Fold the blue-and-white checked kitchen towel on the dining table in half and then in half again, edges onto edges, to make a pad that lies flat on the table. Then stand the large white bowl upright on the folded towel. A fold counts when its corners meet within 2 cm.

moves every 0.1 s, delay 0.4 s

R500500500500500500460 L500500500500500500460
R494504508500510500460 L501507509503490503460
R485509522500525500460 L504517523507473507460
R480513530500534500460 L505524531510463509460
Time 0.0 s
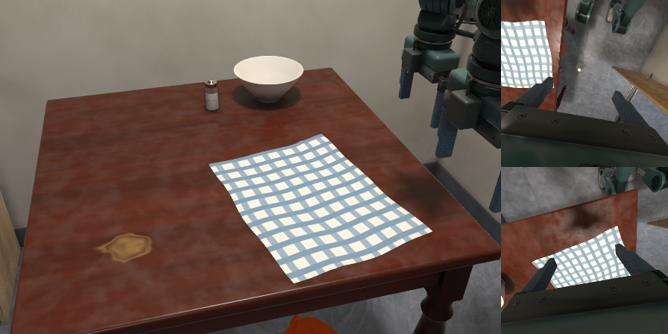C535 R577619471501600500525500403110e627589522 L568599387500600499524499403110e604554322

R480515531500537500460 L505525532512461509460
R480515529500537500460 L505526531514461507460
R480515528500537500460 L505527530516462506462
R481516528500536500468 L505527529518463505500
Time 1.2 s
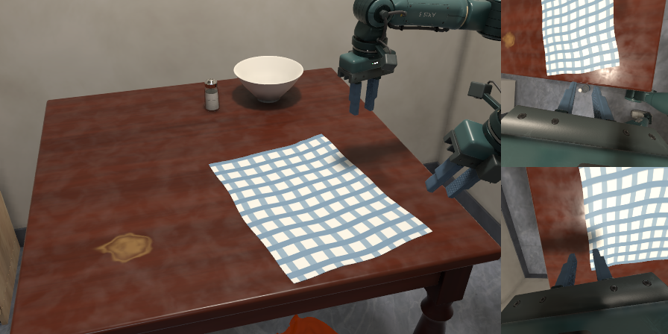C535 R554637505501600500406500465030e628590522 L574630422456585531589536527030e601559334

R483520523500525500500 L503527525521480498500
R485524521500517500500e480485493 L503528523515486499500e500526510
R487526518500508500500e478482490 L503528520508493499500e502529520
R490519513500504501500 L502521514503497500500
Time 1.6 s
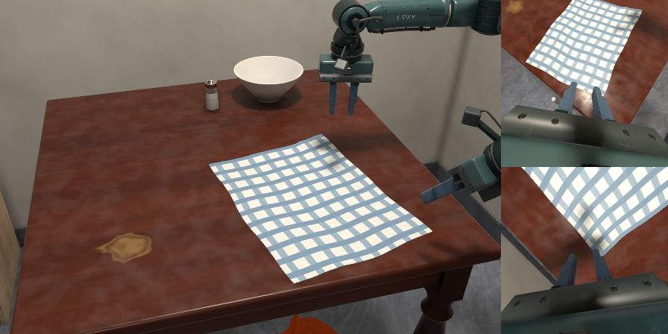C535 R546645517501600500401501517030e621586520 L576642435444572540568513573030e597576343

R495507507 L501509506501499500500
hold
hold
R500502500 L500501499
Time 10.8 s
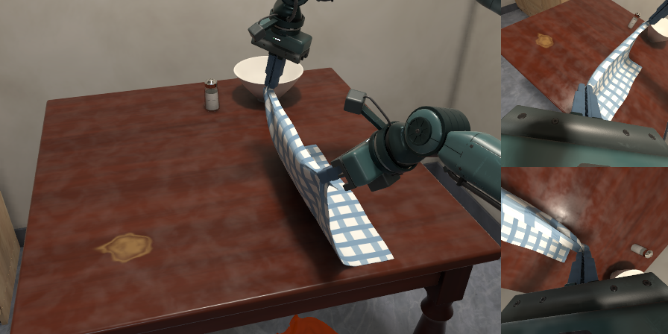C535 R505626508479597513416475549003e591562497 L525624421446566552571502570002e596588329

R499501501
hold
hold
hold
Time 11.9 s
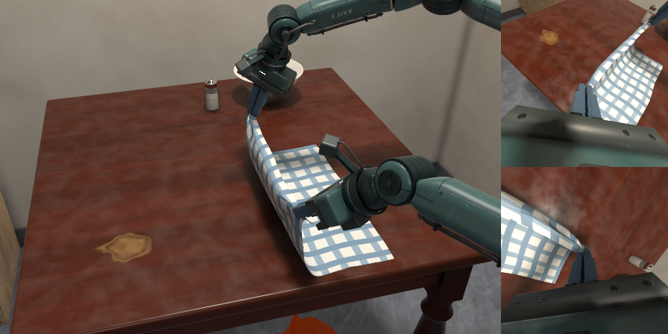C535 R498638506472594517418467547003e586566493 L518636419443564552570505571002e596594332

R531514510494500489500 L531514508500501497500
R532513510493500488500 L532514508500501497500
R532514510493500488500 L531515508500501497500
R529515509494500489500 L529515507
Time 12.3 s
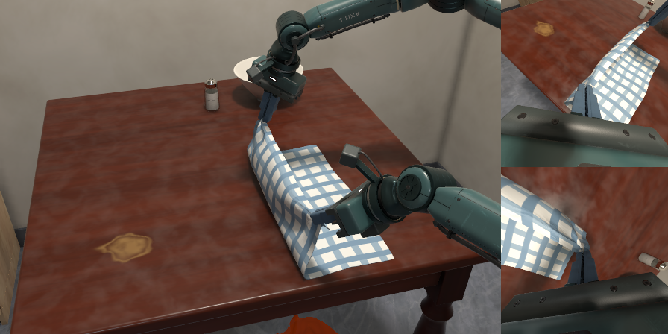C535 R507644508479597513416475548003e591567499 L529642422444564552570503572002e597596328

R527516507495500492500e506504507 L526516507500500498500
R524517506497500496500 L523518506
R521518506 L520518505
R518518506 L517518504
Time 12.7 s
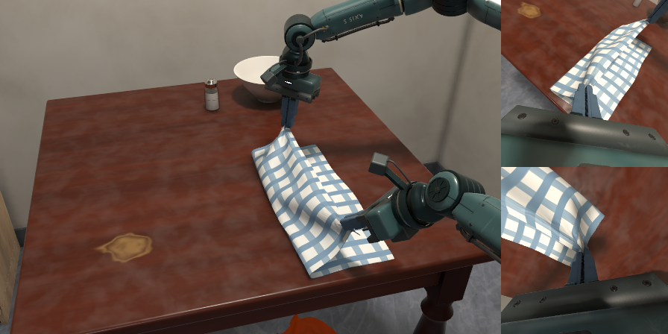C535 R519650512494600504413492550003e593570502 L541648425447566553571500571002e598599326

R514516504 L514517504
R511515503 L511516503499501500500
R507514503 L508514501e502506502
R504513502500500499511 L505513501500500500512e502506502
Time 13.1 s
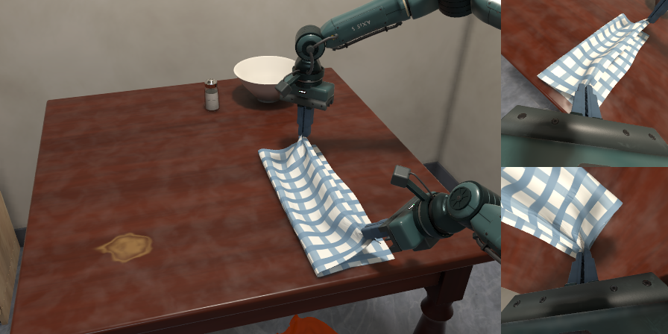C535 R528657514499600500413499550003e597572506 L550655427447567553571499571002e599606326

R502507502 L502507500
R500502502501500500520 L501503498500500500519
R499500501 L501500498
R499500501500500500511 L501500498500500500510
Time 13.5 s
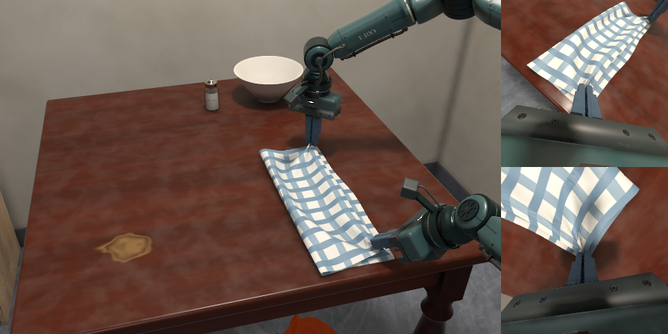C535 R533664516499600500413499550003e600574508 L555662428448567553571500570002e600610327

R500500502
R500499502 L500499498
R499493502 L500493498
R498488502 L499488497
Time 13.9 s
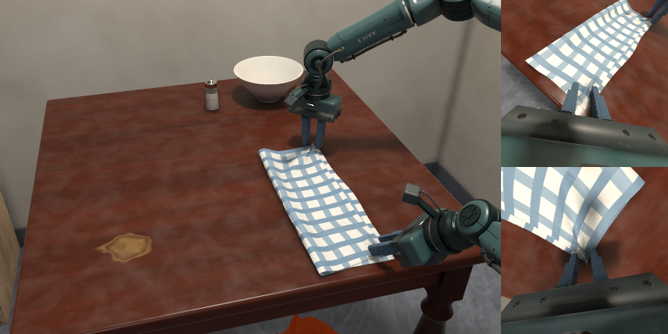C535 R533665517500600501413499550027e599574508 L555663428447567553571500571027e601612327

R494490509 L497490491
R490497515 L495496486
R492505510 L495504489
R497511504e492503493 L498511495
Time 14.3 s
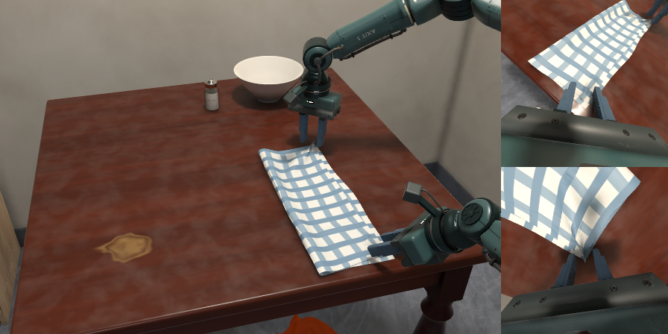C535 R532663517500600501413499550032e600574508 L555661427447567553571500571032e601611326

R500513500e490498491 L500513499
R500511500e489495489 L500510500
Re493496493 L500505500
R500499501 L500501500
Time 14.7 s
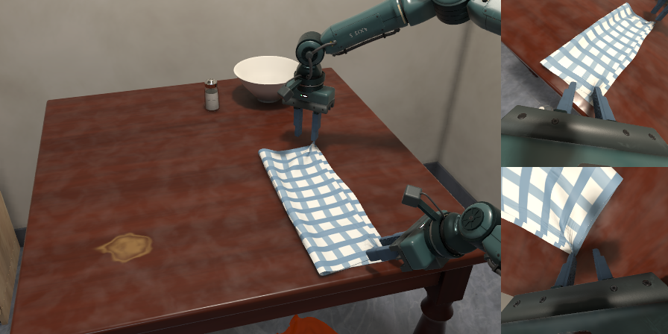C535 R529664522500600501413500550032e596575505 L554662422447567553571500571032e601610321

R500493500 L500492501
R500487500e501490499 L500485501
R500489500e501492499 L501488500
hold
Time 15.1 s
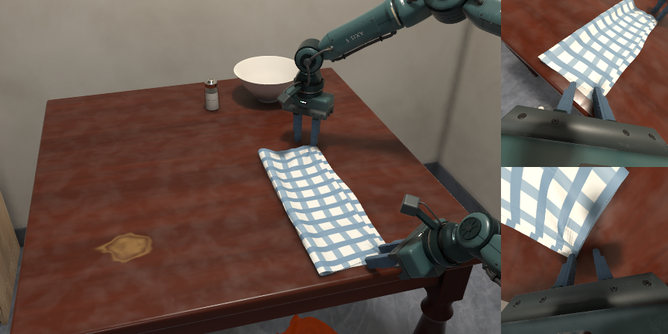C535 R529666522500600501413499549032e593574502 L553664422447567553571500571032e602612322

hold
R500487499 L503489496e498490495
R501474498 L508479492
R501470495499502500500 L509475488
